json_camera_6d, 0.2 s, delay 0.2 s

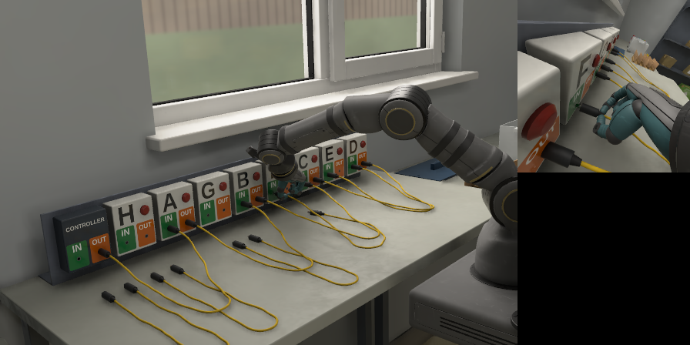R 73 67 1467, -19 81 56, 81 -20 56, 0, tips 14 30 90, 16 44 91, 5 37 53. Base. Camera 487, -6 -97 -25
{"arm": {"position": [0.073, 0.067, 1.467], "rotation": [-0.560, -0.558, 0.612, 0.806, -0.198, 0.557], "gripper": 0.000, "thumb": [0.014, 0.030, 0.090], "index": [0.016, 0.044, 0.091], "middle": [0.005, 0.037, 0.053]}, "base": [0.000, 0.000, 0.000]}

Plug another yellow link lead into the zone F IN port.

{"arm": {"position": [0.059, 0.064, 1.477], "rotation": [-0.560, -0.559, 0.611, 0.806, -0.197, 0.558], "gripper": 0.000, "thumb": [0.016, 0.041, 0.085], "index": [0.018, 0.034, 0.086], "middle": [0.005, 0.037, 0.053]}, "base": [0.000, 0.000, 0.000]}
